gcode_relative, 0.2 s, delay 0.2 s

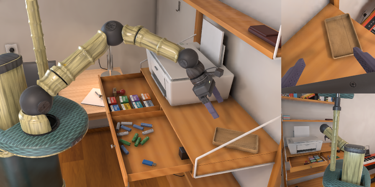R 613 388 1162, 57 12 -81, 20 -98 0, 110. Camera 887 -617 1798, -46 74 -50, 85 53 0

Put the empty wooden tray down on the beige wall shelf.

G91 G1 X-0.1 Y0.7 Z0.0 A0.0 B0.0 C0.1 S110.0
